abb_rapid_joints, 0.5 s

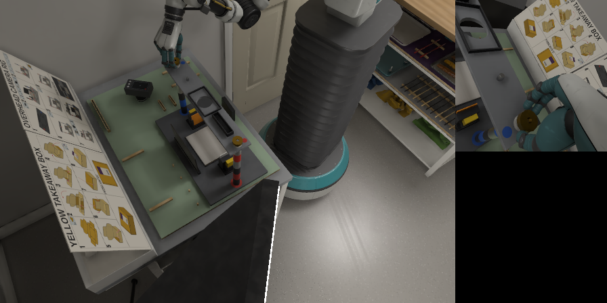R joints 42 19 92 30 -98 -14, 583 -311 1110, 0 -1 -100, 94 34 0, 31, tips 15 24 124, 24 70 125, 6 70 125, -10 41 58, -22 40 53. Torso joints 447. Base. Camera 1110 427 1948, -38 -36 -85, -68 74 -1
MoveAbsJ [41.9,18.9,92.1,30.4,-98.3,-13.9], vmax, fine, tool0;
g_MoveTo 31.1;
Set_thumb [15.1,23.6,124.3];
Set_index [23.9,69.6,124.8];
Set_middle [6.0,69.9,124.8];
Set_ring [-9.8,41.2,58.1];
Set_little [-21.7,40.0,52.6];
Set_torso [446.5];
Set_base [0.0,0.0,0.0];

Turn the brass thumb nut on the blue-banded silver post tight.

MoveAbsJ [50.8,22.9,76.6,51.8,-105.3,-45.8], vmax, fine, tool0;
g_MoveTo 24.2;
Set_thumb [15.1,28.6,124.3];
Set_index [23.9,68.4,124.8];
Set_middle [6.9,67.6,125.0];
Set_ring [-9.8,40.2,66.1];
Set_little [-20.7,39.0,59.6];
